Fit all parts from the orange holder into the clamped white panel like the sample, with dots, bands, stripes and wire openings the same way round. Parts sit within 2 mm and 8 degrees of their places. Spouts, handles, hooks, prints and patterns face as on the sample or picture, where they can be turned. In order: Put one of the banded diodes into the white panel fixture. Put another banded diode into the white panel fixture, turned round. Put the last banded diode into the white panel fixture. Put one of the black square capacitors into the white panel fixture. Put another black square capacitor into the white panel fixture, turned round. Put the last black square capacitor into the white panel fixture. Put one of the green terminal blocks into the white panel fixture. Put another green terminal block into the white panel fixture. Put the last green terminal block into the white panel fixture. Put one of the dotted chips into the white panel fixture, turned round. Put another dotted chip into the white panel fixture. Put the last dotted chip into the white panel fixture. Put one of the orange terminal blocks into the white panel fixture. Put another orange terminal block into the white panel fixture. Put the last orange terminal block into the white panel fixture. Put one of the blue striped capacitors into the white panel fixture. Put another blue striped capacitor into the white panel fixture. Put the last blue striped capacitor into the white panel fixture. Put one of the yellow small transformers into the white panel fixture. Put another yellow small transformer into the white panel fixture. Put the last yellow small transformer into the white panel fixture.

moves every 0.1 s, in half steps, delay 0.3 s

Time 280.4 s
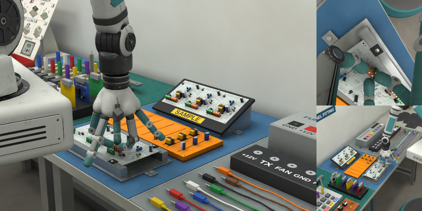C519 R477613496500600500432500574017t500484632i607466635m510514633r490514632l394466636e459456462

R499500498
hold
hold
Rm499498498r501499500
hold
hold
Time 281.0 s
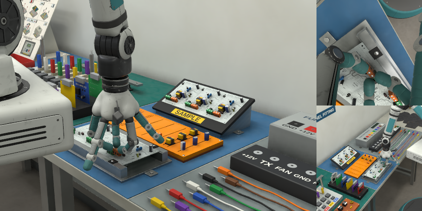C519 R477614496500600500432500573017t500484632i607466635m510514633r490514632l394466636e460457463

R499502498
R499504498
R499504498
hold
hold
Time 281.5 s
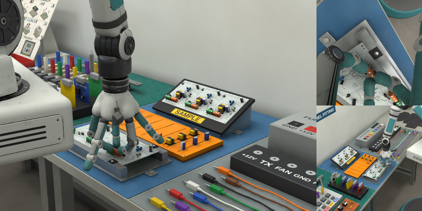C519 R477615496500600500432500573017t500484632i607466635m510514633r490514633l394466636e460457463

hold
hold
R499500498
R499502498
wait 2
Rt500501499i501499499m499499499l498499498
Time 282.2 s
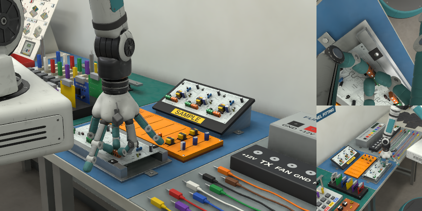C519 R477616496500600500432500573017t500484633i607466635m510513633r490513632l394466636e460458464

Rt500501500i501500500m500499500l499500499
Rt500499500m500501500r500501500l499500500
Rm501501500r499501500
Rt500499500i500500501
Rt500498500m501502500r498502501
Rt500497500m502503500r497504501
Rt500497500i499500500
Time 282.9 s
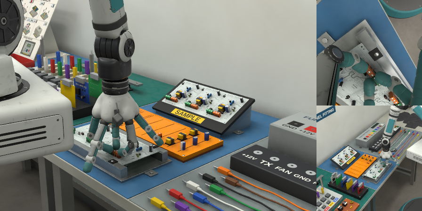C519 R477616496500600500432500573018t500483633i607466635m510513633r490513632l395466636e460458464

Rr497504501
Rr498504501
R501496497r498503501
R501490497i505498496r500500501l498499498
R499484498i504498497r501499500l495498496
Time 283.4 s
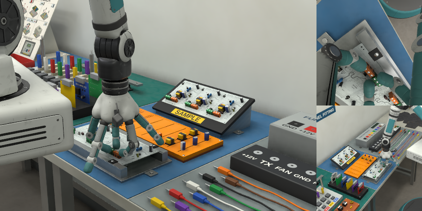C519 R477616496500600500432500573025t500480633i604467637m513516632r488516632l394466635e460458464

R498478497i509497492l494498495
R498478497
R501484497i506498494
Ri506498494l499500499
Ri507498494
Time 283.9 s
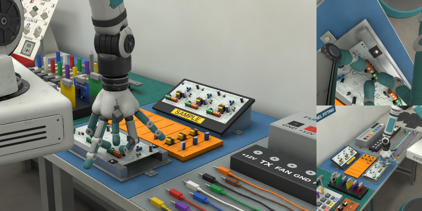C519 R477613496500600500432500573026t500479633i606465635m513517633r487518633l390464632e459456462

hold
R499498498500498500500t500498500i504499496m501502500r499501500l498499498
R504498507500488500500
R513498518502476499500i502499498
R522500531502462499500l499500499
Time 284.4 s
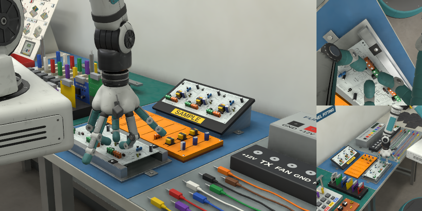C519 R477611496500600500432500573026t500479633i611464631m513517633r487518633l389464631e458455461

R529500539500450500500
R536498551500438500500i501500499
R540498558500428500500
R542498561500424500500
R542498561500424500500
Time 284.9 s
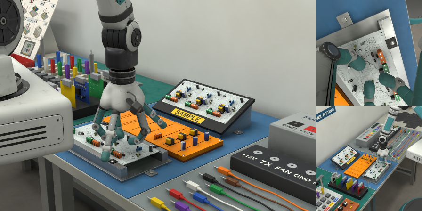C519 R481611503500600500414500551030t500477633i613463629m514519633r487519633l387463629e460457463

R542498561502424499500
R540500558502426499500
R536504551502434499500
R532508544500444500500
R522514531500460500500
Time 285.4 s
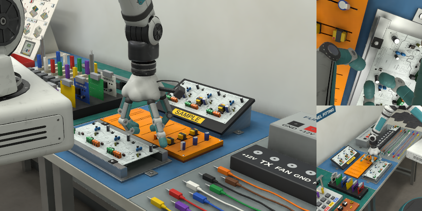C519 R493611520500600500401500483030t500477633i612464629m514519633r487519633l387463629e465465469

R513518518502476499500
R506510506502488499500
hold
hold
R498508497t500502500m499499500r501498500
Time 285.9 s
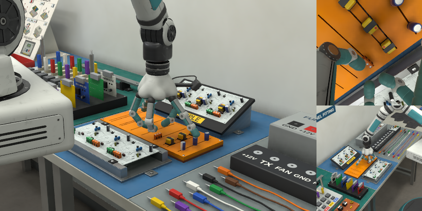C519 R500615531500600499419500441030t500477633i613464629m514519633r487519633l387463629e469473475

R499518498t500502499m499499499r501499499l501500501
R501518497t500505498i497501503m497497498r503496498l504501503
R501512497t500501500i500500499m499499500r501499500l501500500
R499506498t500499501l499500499
Rt500498501r499501501
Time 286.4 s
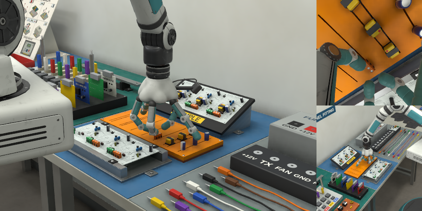C519 R501618531500600500420500439028t500479633i613464629m513518632r487518633l387463629e470475476

hold
Ri502499498
Rt500502500i504498496m499499500r501499500
Rt500505500m497496500r503496500
Ri504499496
Rt500505500m497496500r503496500
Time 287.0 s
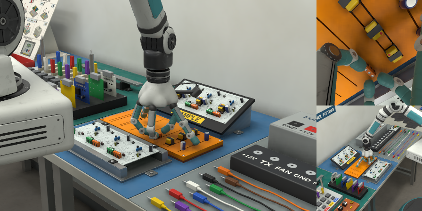C519 R501620531500600500420500440026t500479632i609465633m512517632r488517633l387463629e470476477

Rt500505500m497496500r503496500
Rt500500499m500499500r500499500
Rt500501498i502499498m499498498r501499498l503501502
Ri501499499l505501504
Rm499499498l505501504
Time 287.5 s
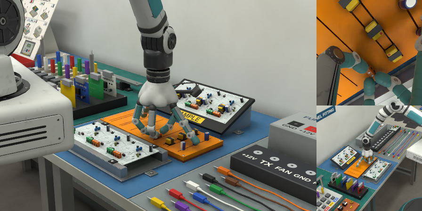C519 R501619531500600500420500440017t500484634i609465633m510514634r490513634l387463629e470476477

Ri500500499
Rm499499499l502501502
Rl502501502
hold
R501494497
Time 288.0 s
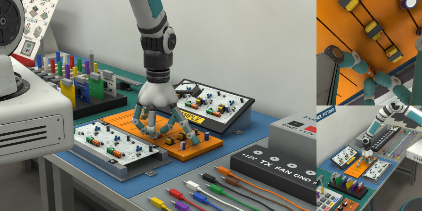C519 R501620531500600500420500440017t500484632i607465634m510514633r490513632l392465633e470476477

R501488497
R498486497
R498486497
hold
hold
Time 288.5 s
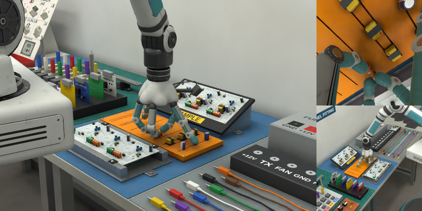C519 R501618531500600500420500440017t500484632i605466636m510514633r490513632l394465635e470475476

hold
R494486497500506500500
R484476496500514500500
R466476497500528500500
R449482495500540500500
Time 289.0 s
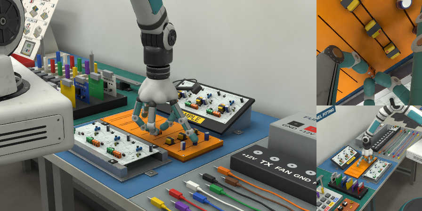C519 R500616531500600500419500441017t500484632i605466636m510514633r490513632l394465635e469473476

R434484494500552500500
R424486493501562502500
R419492491501568502500
R417496492500570500500
R416498490500570500500
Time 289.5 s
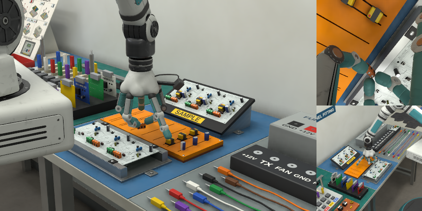C519 R488612530500600500404500473017t500484632i605466636m510514633r490513632l394465635e463468474

R417498492500570500500
R419500491500568500500
R423498491501564502500
R433498492501556502500
R446500494501546502500
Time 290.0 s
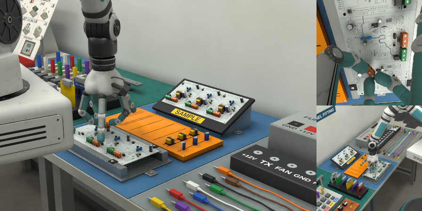C519 R465611529501600500407501538017t500484632i605466636m510514633r490513632l394465635e451464474

R460504495500534500500
R472506495498524501500
R485510497499512503500
R495512499501504502500
hold
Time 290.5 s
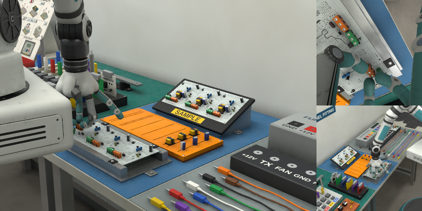C519 R450612528501600500432501574017t500484632i605466636m510514633r490513632l394465635e443462475

R501500497
R501498497
hold
hold
R499502498
R499506498
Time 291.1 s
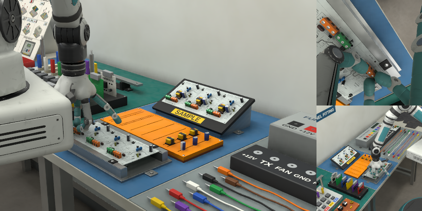C519 R448614528500600500435500576017t500484632i605466636m510514633r490513632l394465635e442464476

hold
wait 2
R501500497
R499502498
hold
hold
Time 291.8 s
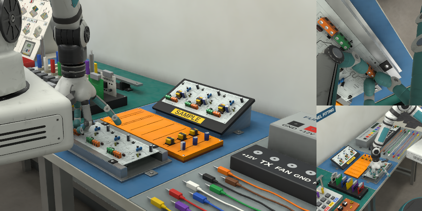C519 R448615528500600500435500576017t500484632i605466636m510514633r490513632l394465635e442464477

hold
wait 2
Rt500501500i504499497r500499500l501500501
Ri501500499l501500500
Rt500499500i500499500m500501500r500501500l500500499
Ri499500501m501501500r500501500l499500500
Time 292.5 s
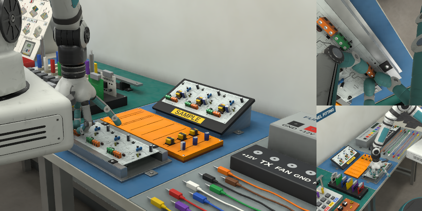C519 R448616528500600500435500576017t500484632i605466636m510514632r490513632l394465635e442465477

Rt500498500i498500501r499502500
Rt500498500i499501501m502502500
Rt500497500m502503501r498503500l501500500
Rl498499498
hold
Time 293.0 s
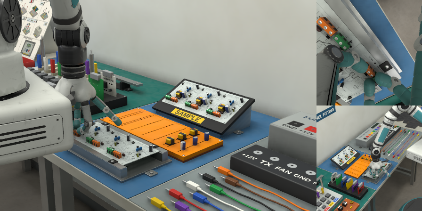C519 R448616528500600500435500576019t500482633i604466637m510514632r490514633l392465634e442465477

Rm501502500l498499498
Rm501502500l498499498
R501492497l498499498
R501484497i501499499m501500500l496499497
R498478497i505498496l493498494
R498476497i506498495
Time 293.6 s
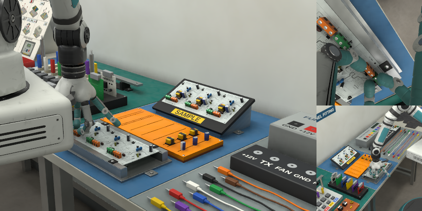C519 R448616528500600500435500576026t500480633i605466636m512517632r488517633l396466636e442465477

R499482498l496499497
Ri504499496l496499496
Ri503499497
Ri503499497
R502498496500502500500r500499500
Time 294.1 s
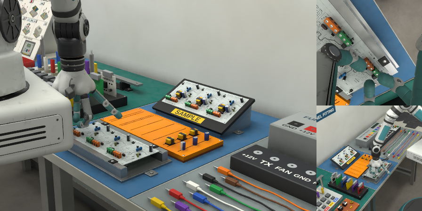C519 R448611528500600500435500576026t500480633i610464632m513517632r488517633l390464632e442462474

R513498495500510500500m499499500
R526498492502520499500i504499497
R541498491502532499500
R553498488500542500500i502499498
R570498485500552500500i501500499
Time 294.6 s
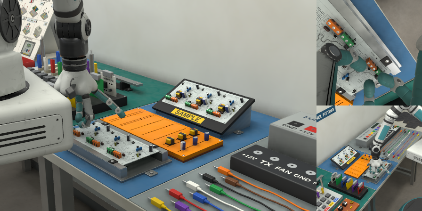C519 R451611527500600500441500581025t500480633i611464631m512517632r488516633l388463629e443461474

R581498481500560500500
R588498480500566500500
R589498482500568500500
R589498479499568498500
R589498479499570498500
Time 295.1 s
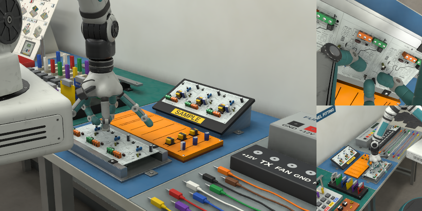C519 R468611524499600500482500598025t500480633i613464629m512516632r488516633l387463629e451462472

R590498481500570500500
R589500479500568500500
R588498480499566498500
R584498482499564498500
R575498482501558497500
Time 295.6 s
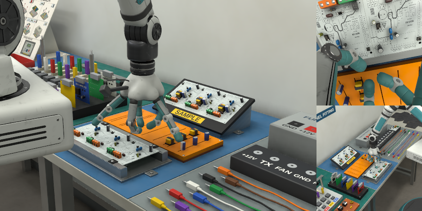C519 R496611518499600500553500585025t500480633i613464629m512516632r488516633l387463629e467464468

R563500485502548499500
R542506490500534500500
R526514492499520498500
R511510496499510498500
hold
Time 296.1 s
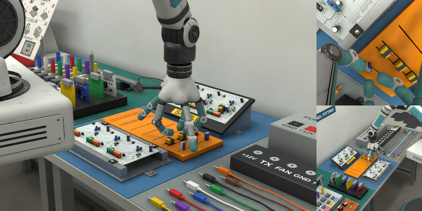C519 R514612515499600500586500551025t500480633i613464629m512516632r488516633l387463629e475467466

hold
hold
hold
R499508498t500501500r501499500
R499516498t500501499r501499499
R501518497t500506496i496501503m497496497r504495496l503501503
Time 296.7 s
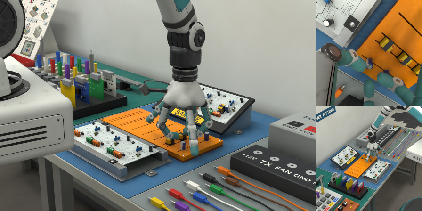C519 R516614514500600500589500545025t500480633i613464629m512516632r488516633l387463629e477470466

R501514497t500502500i500499500m498498500r501499500l499500500
R499512498t500504498i498500501m498497498r502497498l501500501
R499510498t500498502i502499498m501501502r499501502l499500499
R498506497t500501500i500501500m499499500r501499500
Rt500505498i497501503m497496498r503496498l501500501
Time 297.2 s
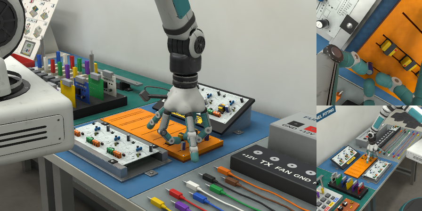C519 R516618514500600500589500545018t500483631i612463630m510514631r490513631l388464630e479472468

Rt500500501i501500500m499500500r501500500l497499497
Rm501501501r499502501
Rt500499502m501501502r499501502
Rt500503501m498497501r502497501
Rt500504501m498497501r502497501
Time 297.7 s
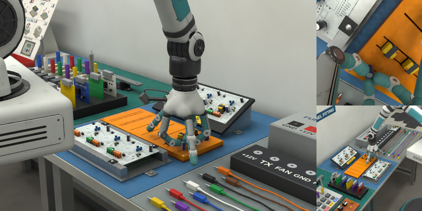C519 R516619514500600500589500545013t500485631i611464631m509512631r492512631l390464632e479473468

Rt500504500m497496500r503496500
Rt500505500m497496500r503496500
Rt500501499m499499499r501499499l498499498
Rt500503497i497501503m498498497r502498497l501500500
Ri494502505l504501503
Rt500505497i494502505m497496497r503496497l505502504
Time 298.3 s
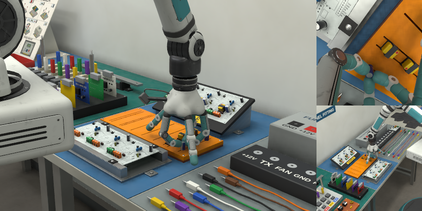C519 R516619514500600500589500545009t500488633i613463629m508510634r493510634l390464632e479473468

Rt500504498i494502505r502497498l504501503
Ri494502505m498497498
Ri494502505l499500500
Ri494502504
Ri497501502l498500499
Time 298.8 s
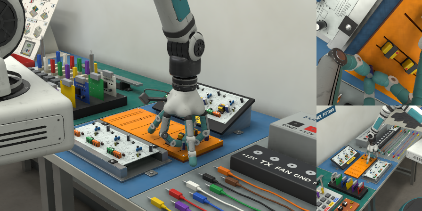C519 R516619514500600500589500545009t500488633i605466636m507510633r493510632l399467639e479473468

hold
R499492498i497501502l501500501
R499488498
R499486498
R501488497
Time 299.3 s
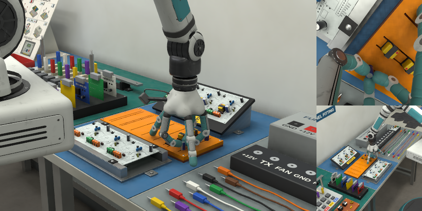C519 R516619514500600500589500545009t500488633i600468640m507510633r493510632l398467638e479473468

R501492497
hold
hold
R485492502502490499500
R471484505502478499500
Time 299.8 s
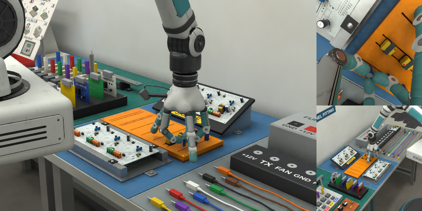C519 R516617514500600500589500545009t500488633i597468642m507510633r493510632l399467639e478472468

R455478510500466500500
R442474512500456500500
R428476516500446500500
R416478518501436502500
R408488520501430502500
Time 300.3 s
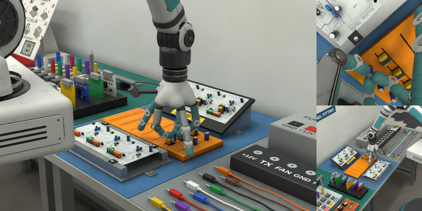C519 R507613517501600500575500566009t500488633i597468642m507510633r493510632l399467639e472467468

R406494521500430500500
R406498521500430500500
R405498520500430500500
R410498519500430500500
R414498519499434503500
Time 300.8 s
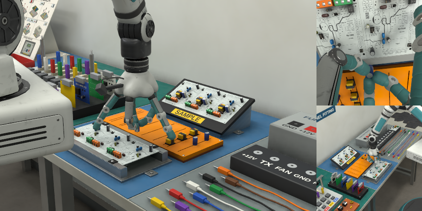C519 R485610522501600500526500596009t500488633i597468642m507510633r493510632l399467639e462463470

R424500516499442503500
R438502513500452500500
R456506507500466500500
R472512504501480502500
R487516501501490502500
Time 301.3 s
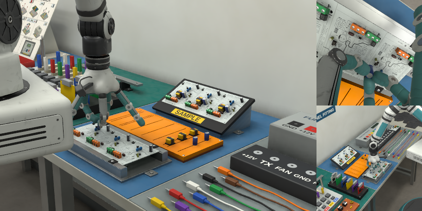C519 R460611528500600500462501593009t500488633i597468642m507510633r493510632l399467639e448462474

R496514500
R499506498
hold
hold
hold
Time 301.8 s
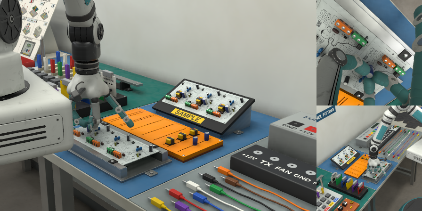C519 R457614529500600500453500588009t500488633i597468642m507510633r493510632l399467639e446465476

hold
R499502498
R499506498
hold
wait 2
R499500498
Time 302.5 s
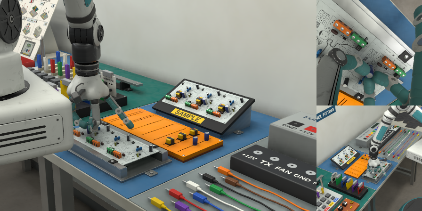C519 R457615529500600500453500588009t500488633i597468642m507510633r493510632l399467639e446465477

R499504498
hold
hold
hold
Rt500503498m498498499r502498499l499500499
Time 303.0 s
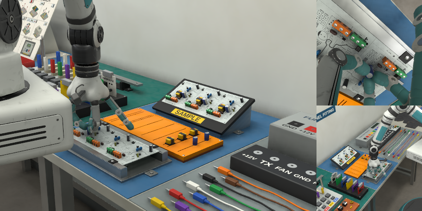C519 R456616529500600500453500588009t500488633i597468642m507510633r493510632l399467639e447466477

Rt500501499m499499499r501499499l499500500
Rt500499500m500501500r500501500
hold
Rt500499500m501501500r499501500l501500501
Rt500499500m501501500r499501500
Rt500497500m502503500r498503500
Rt500495500m502503500r498503500
Rt500496500i504499498l497499498
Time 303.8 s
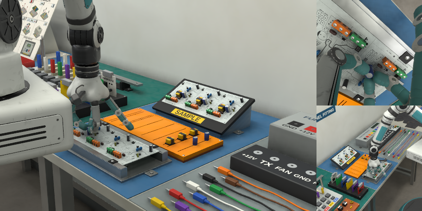C519 R456616529500600500453500588011t500487633i597468642m508511633r492511633l399467639e447466478

Rt500498500i509497493m501501500l493498494
Ri510497493l494498495
R501492497i508497494
R501486497i508497493l495499496
R499482498i505498495
